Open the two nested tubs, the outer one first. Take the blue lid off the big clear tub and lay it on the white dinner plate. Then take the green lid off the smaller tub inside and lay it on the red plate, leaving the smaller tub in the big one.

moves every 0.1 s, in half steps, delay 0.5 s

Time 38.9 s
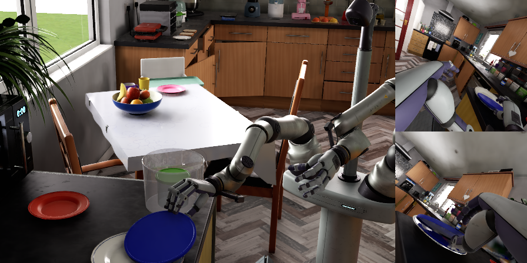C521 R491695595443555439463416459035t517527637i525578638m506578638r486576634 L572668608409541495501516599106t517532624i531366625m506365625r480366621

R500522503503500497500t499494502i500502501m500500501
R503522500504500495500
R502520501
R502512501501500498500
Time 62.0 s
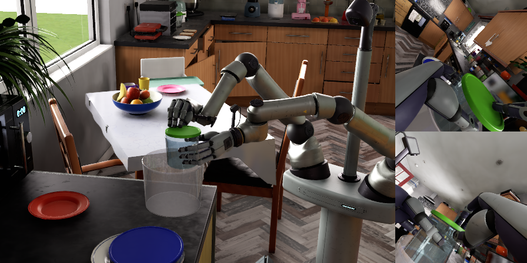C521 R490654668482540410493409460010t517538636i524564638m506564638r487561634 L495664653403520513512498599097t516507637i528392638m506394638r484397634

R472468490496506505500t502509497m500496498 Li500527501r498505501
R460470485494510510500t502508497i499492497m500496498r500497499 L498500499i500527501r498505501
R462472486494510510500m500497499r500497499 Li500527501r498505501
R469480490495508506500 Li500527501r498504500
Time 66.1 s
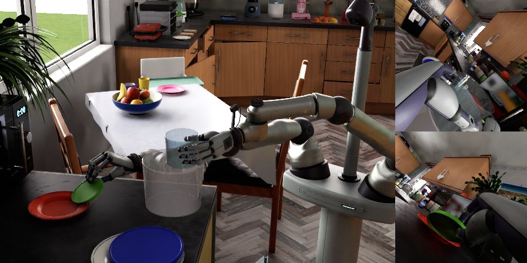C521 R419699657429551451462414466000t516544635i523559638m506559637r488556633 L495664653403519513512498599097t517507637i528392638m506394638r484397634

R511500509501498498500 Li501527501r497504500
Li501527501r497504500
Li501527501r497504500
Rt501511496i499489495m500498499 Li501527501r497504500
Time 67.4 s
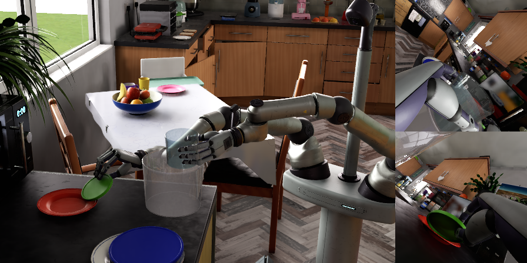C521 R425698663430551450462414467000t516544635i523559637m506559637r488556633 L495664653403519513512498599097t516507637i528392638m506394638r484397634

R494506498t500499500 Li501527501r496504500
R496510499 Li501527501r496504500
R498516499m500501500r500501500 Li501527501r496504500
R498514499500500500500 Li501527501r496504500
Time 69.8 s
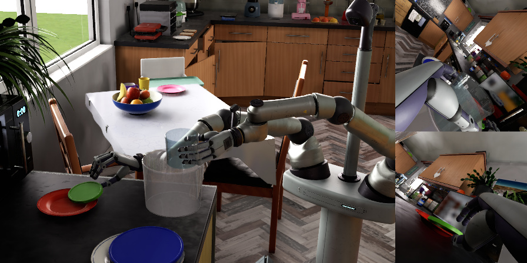C521 R423701667430551451458414470030t516529637i525575638m505576638r486575634 L495664653403519513513498599097t516507637i528392638m506394638r484397634

R484508482497500503500t500502500i500498500m500498500 Lt502460502i502527501r496504500
R484506482497500503500t500504499i500497499m500498499 Li502527501r496505500
R486502486496500505500t501510497i500494498m500497499 Li502527501r496505500
R487502487496500505500t500501500i500499500m500499500 Li502527501r496505500
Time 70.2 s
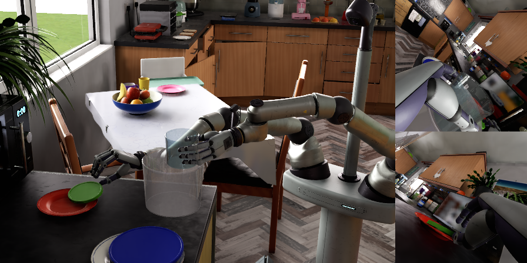C521 R423700665430551451458414470021t517533637i524570638m505570638r487570634 L495664653403519513512498599097t516507637i528392638m506394638r484397634

R491500489t500496501i500502501m500501501 Li502527501r496505500
R497500495497500503500 Li502527501r496505501
Li502527501r496505501
R500500503 Li502527501r496505501
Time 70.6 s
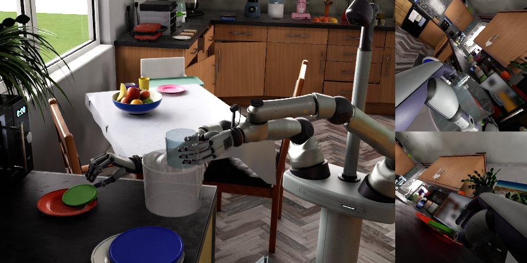C521 R419701661429549449460413471013t517537636i524567637m506567637r487568634 L495664653403519512512498599097t516507637i528392638m505394638r484397634

R502500501 Li502527501r495504500
Li502527501r495504500
Li502527501r495504500
Ri500501500m500501500r500501500 Li502527501r495504500
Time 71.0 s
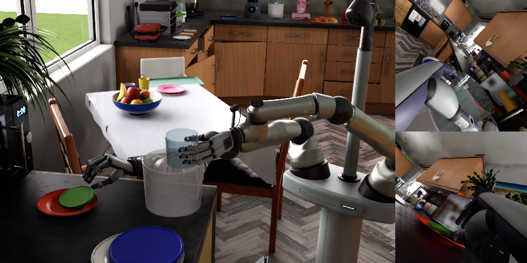C521 R418701659428546448462411473015t517536636i524567638m506567638r487568634 L495664653403519513512498599097t516507637i528392638m505394638r484397634

R506496502t500497500i500503500m500503500r500503500 Li502527501r495504500
R514490509 Li502527501r495505500
R513484516497502497500 Li502527501r495505500
R505488519493504489500 Li502527501r495505500
R496482523486506483500 Lt502460502i502527501r495505501
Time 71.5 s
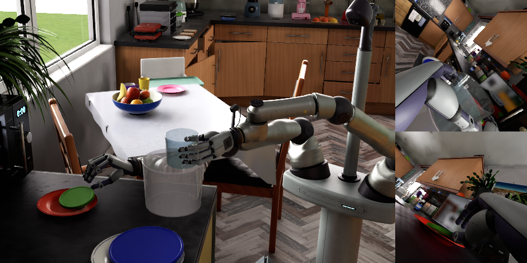C521 R418701659428546448463411473016t517535637i524567638m506568638r487568634 L495664653403519513512498599097t516507637i528392638m506394638r484397634

R494474529480508478500i500501500m500501500r500501500 Li502527501r495505501
R496470530477510475500t500498500i500502500m500502500r500502500 Li502527501r495505501
R500468528475510474500t500499500i500501500m500501500r500501500 Li502527501r495504500
R505466525474508475500t500494500i501506500m500506500r499506500 Li502527501r495504500
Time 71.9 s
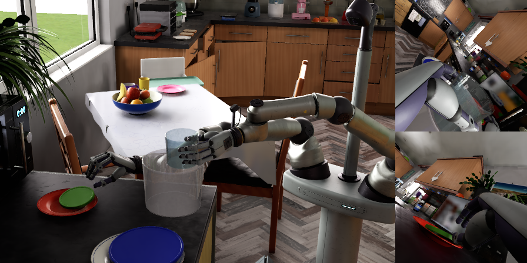C521 R420699661428546448462411475021t517532637i524570638m506570638r486571634 L495664653403519513513498599097t516507637i528392638m505394638r484397634

R508460522474508475500t500494500i501506500m500506500r499506500 Li502527501r495504500
R511458517472510477500 Li502527501r495505500
R517454514472510477500t500499500i500501500m500500499r500501500 Li502527501r495505500
R522448511473510480500t500495500i500504500m500504500r500504500 Li502527501r495505500
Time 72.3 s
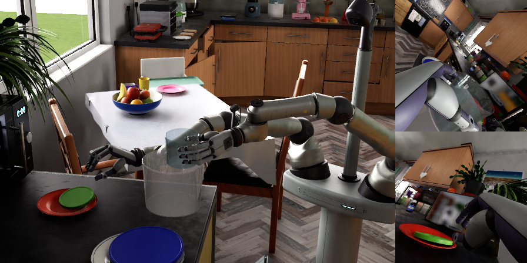C521 R419694667432549446447416490023t517532637i524571638m506571638r486572634 L495664653403519513513498599097t516507637i528392638m505394638r484397634

R526442506473510480500t500498500i500503500m500503500r500503500 Li502527501r495505500
R534436500473510480500t500494500i501505500m500506500r500505500 Lt503461502i502527501r495505501
R541428495473510480500i500505500m500505500r500504500 Li502527501r495505501
R550426487474510478500t500494500i500505500m500505500r500505500 Li502527501r495505501
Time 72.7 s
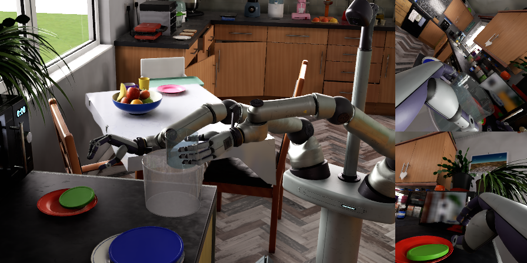C521 R421686671437549440433427511035t516526637i525577638m506577638r486578634 L495664653403519513513498599097t516507637i528392638m505394638r484397634

R559422479477510475500t500497500i500504500m500504500r500504500 Lt501461502i502527501r495504500
R570422473482508475500t500495500i500504500m500504500r500504500 Li502527501r495504500
R574428468491506474500t500497500m500504500r500504500 Li502527501r495504500
R581438463501500474500t500494500i500504500m500504500r500505500 Li502527501r495504500
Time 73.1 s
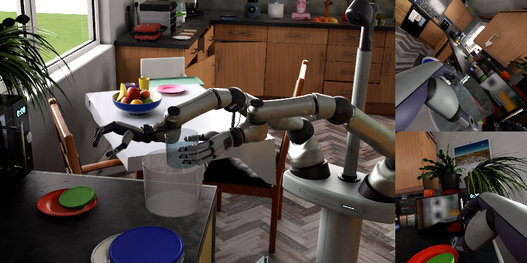C521 R427673673439545435424442530041t516523637i525581638m506581638r485581634 L495664653403519513513498599097t516507637i528392638m505394638r484397633

R584448459509496474500t500496500m500504500 Li502527501r495504500
R588458457515490473500t500495500i500505500m500504500r500504500 Li502527501r495504500
R588472457521484475500t500491500i501509500m500508500r499508500 Li502527501r495505500
R585480461525482479500t500487500i501513500m500513500r499513500 Li502527501r495505500
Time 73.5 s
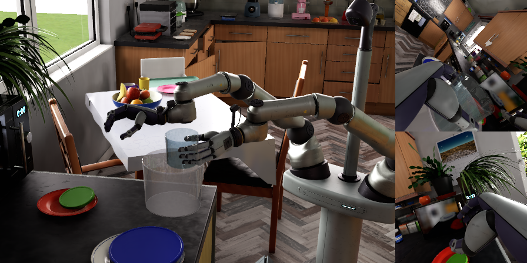C521 R440656668442544432419463545052t516518637i526586638m505586638r485587634 L495664653403519513512498599097t517507637i528392638m506394638r484398634

R578490466525480482500t501483500i502516500m500516500r499515500 Lt500461502i502527501r495505501
R573496472526478485500t501482499i501513501m500518500r499516500 Li502527501r495505501
R569500477529478488500t501482496i502517496m500518497r498517497 Li502527501r495505501
R564506480529478490500t500488496i501513496m500513497r499514496 Li502527501r495504500
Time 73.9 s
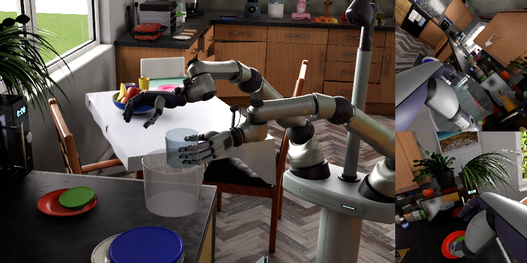C521 R459645660452557433413477543062t516512637i526590638m506591638r485592634 L495664653403519513512498599097t517507637i528392638m505394638r484398634

R558510484529478490500i501509496 Li502527501r495504500
R552518488529480490500 Li502527501r495504500
R542528491529482493500m500501499r500501500 Li503527501r495504500
R525536495527490496500 Li503527501r495504500
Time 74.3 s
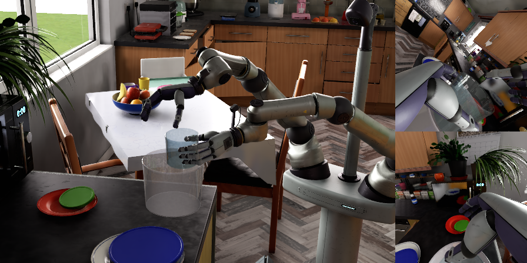C521 R477643653471575440405483526098t517494637i528608638m505609638r483608634 L495664653403519513512498599097t517507637i528392638m505394638r484398634

R509544495520496498500 Li503527501r495505500
R503540497513498500500 Li503527501r495505500
R499532502 Li503527501r495505501
R500520500 Li503527501r495505501
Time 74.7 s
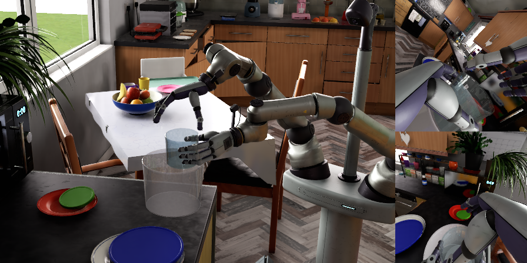C521 R491645650485588455401487507106t517482633i529621635m506621635r482622630 L495664653403519513512498599097t516507637i528392638m505394638r484397634

R500510500 Li503527501r495505501
Li503527501r494504500
Rt500501500i500498501r500499500 Li503527501r494504500
Rt500507503i499493503m500494503r501494503 Li503527501r494504500
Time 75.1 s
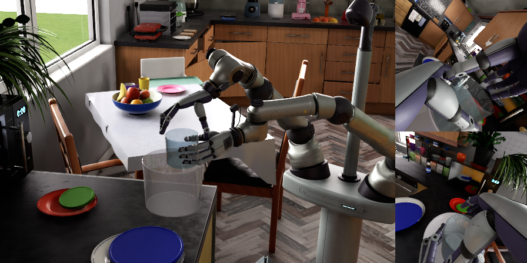C521 R494654649488594468401488500106t517482633i529621634m506622634r482622630 L495664653403519513512498599097t516507637i528392638m506394638r484398633

Rt500512504i499488504m500489504r501488503 Li503527501r494504500
Ri499488503m500489503r501489503 Li503527501r494504500
R500500500t500508502m500502499r501491501 Li503527501r494505500
Ri500499500r500499501 Lt502461502i503526501r494505500
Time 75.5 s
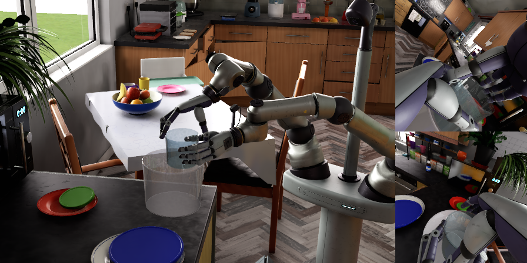C521 R494657650488594469401487500106t517482633i529621634m505622634r482622630 L495664653403519513512498599097t516507637i528392638m506394638r484398634

Li503526501r494505500
Rt500501500 Lt503461502i503526501r494505501
Rt500502500i500496501m500499500 Li503526501r494505501
Rt500506501i499493502m500498501r500499500 Li503526501r494505501
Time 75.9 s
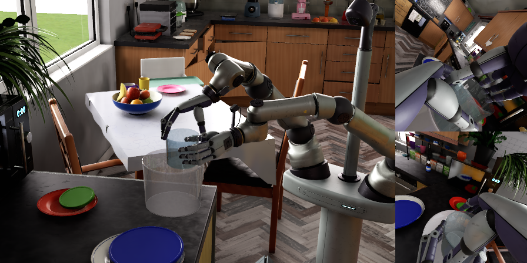C521 R494657650488594469401487500105t517492636i528611638m506615637r483613633 L495664653403519513512498599097t515507637i528392638m505394638r484397634

Rt500510502i499491502m500497501r500498500 Lt504461502i503526501r494504500
Rt500511502i499491502m500497501 Li503526501r494504500
Rt500509501r500497501 Li503526501r494504500
Ri499490502 Li503526501r494504500
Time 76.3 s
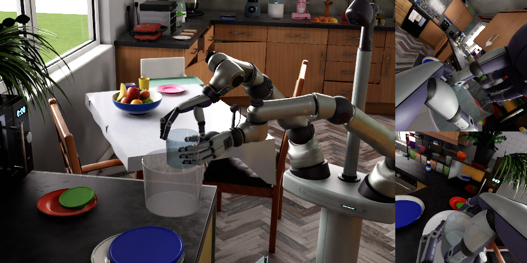C521 R494657650488594469401487500103t517496637i528611637m506620636r483613634 L495664653403519513512498599097t515507637i528393638m506394638r484397634

Rr500496501 Li503526501r494504500
Rm500498500r500497501 Li503526501r494504500
Li503526501r494505500
Li503526501r494505501
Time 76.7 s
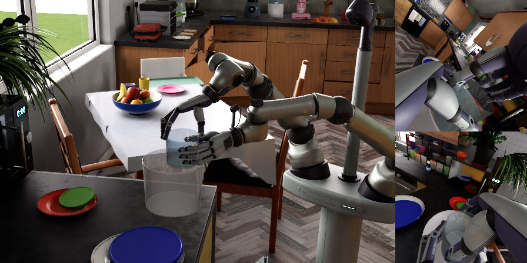C521 R494657650488594469401487499097t517500638i528610638m506617636r483614634 L495664653403519513512498599097t516507637i528393638m505394638r484398634

Li503526501r494505501
Lt503463503i502525501m500513500r495504501
Lt501482503i501512501m500506500r498502500
Lt500501500i500499500m500499500r500500499
Lr500499500
Lt500501500i500498500m500498500r500498500
Lt501500500i500498500m500498500r500497500
Lt501501500i500497500m500497500r500497500
Lt502507496i501491498m500488498r499487499
Lt502514491i501488495m500485495r498481496
Lt499515491m500488496
Lt500508494r499492497
Lt501499500
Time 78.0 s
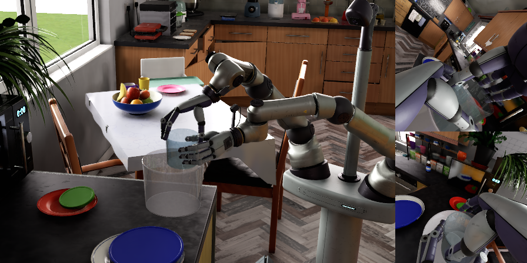C521 R494657650488594469401487499097t517499638i528610638m505617636r483613634 L495664653403519513513498599104t515511636i528389637m505392638r483395634

Ri500492501r500499500 Lt499494503
Lt501495503
Lt502498502
Lt501500501
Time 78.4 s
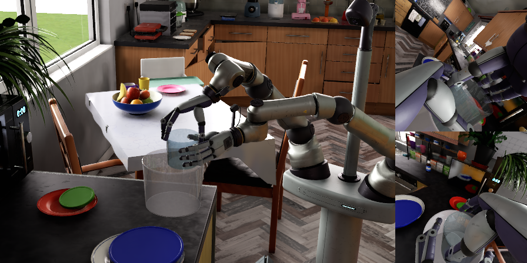C521 R494657650488594469401488499097t516499638i528609638m506616636r483613634 L495664653403519513513498599106t516525628i529378633m506377634r482377630

hold
L500498500
L500496500
L508492499
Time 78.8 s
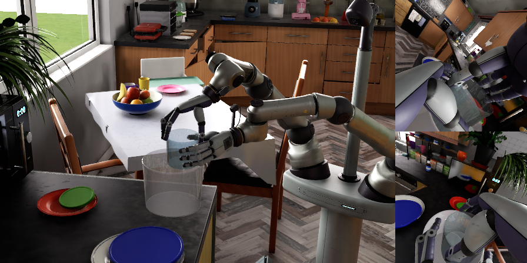C521 R494657650488594469401488500097t516499638i528609638m505616636r483613634 L495664653403519513512498599106t516521631i529377632m505377633r482376630

L524486496
Rt502509501r500498500 L544482495
L560480493
R494508498 L574484489
R488520495 L585490483498498499500
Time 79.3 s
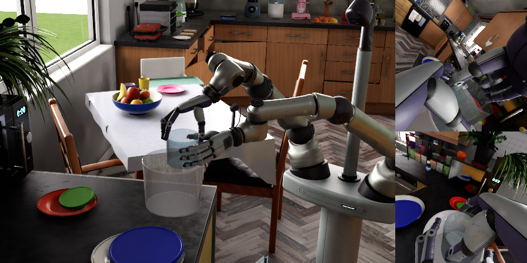C521 R494657650488594469401487500097t516499638i528609638m505616636r483613634 L495663653403519513512498599106t517521631i529377632m506377633r482376630

R479536490499500502500 L588498470497496495500
R472548487497502503500 L586506457495496493500
R472560487496502502500 L585512446494496492500
R478564489496500502500t499509501r500498500 L584514440492494491500
